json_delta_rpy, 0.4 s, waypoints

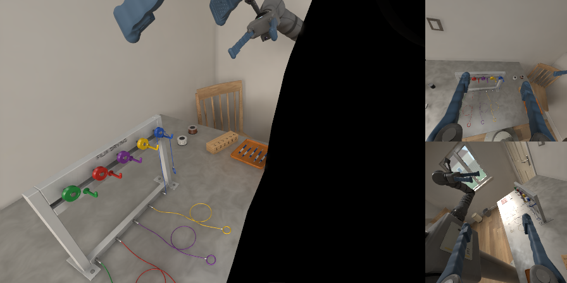R 337 -179 453, 12 95 -29, 87 -24 -44, 124. L 368 229 543, 76 -39 -52, -43 -90 5, 124. Camera 245 492 556, 25 -79 -56, -95 -30 -1

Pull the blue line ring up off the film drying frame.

{"right": {"position": {"x": 42.1, "y": 53.1, "z": -80.6}, "rotation": {"roll": 20.0, "pitch": 6.6, "yaw": -5.8}, "grip": 0.94}, "left": {"position": {"x": 0.0, "y": -0.1, "z": 0.1}, "rotation": {"roll": 0.0, "pitch": 0.0, "yaw": -0.1}}}
